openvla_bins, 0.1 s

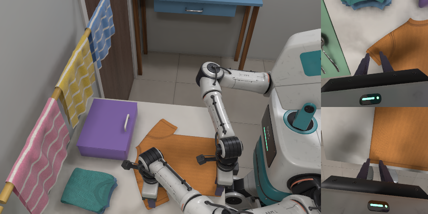R 215 298 1108, 1 67 74, 12 -74 67, 34. L -27 331 1081, 0 67 74, 13 -74 66, 38. Base. Camera 1054, 0 -67 -74

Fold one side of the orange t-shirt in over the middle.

128 128 128 128 128 128 68 128 128 128 128 128 128 76 128 128 128
